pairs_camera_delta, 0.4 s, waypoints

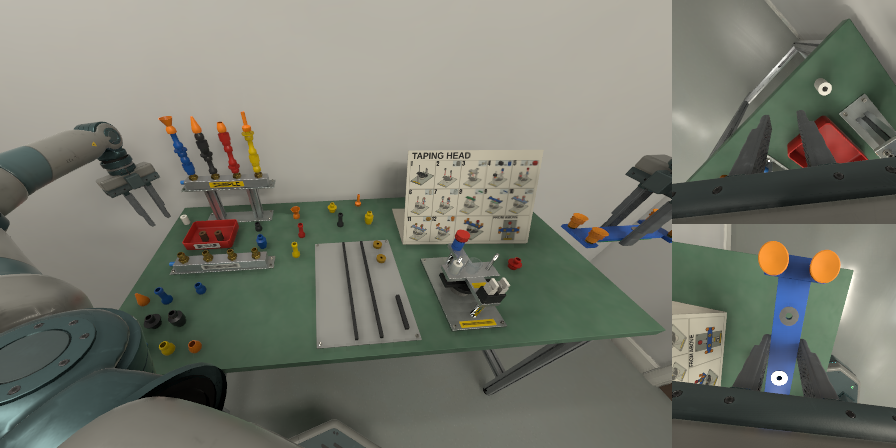R 660 21 542, 0 74 67, 7 67 -74, 37. L -576 -19 753, 12 78 61, 54 -57 62, 38. Base. Head 26 42. Camera 578, 0 -74 -67

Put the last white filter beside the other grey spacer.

R: position x=+1 y=-1 z=-2 rotation rx=+0.0 ry=-0.3 rz=-0.4 grip=-12 | L: position x=+12 y=-34 z=+58 rotation rx=-1.0 ry=-29.4 rz=-30.8 | base forward=+0 left=+0 turn_left=-0.1
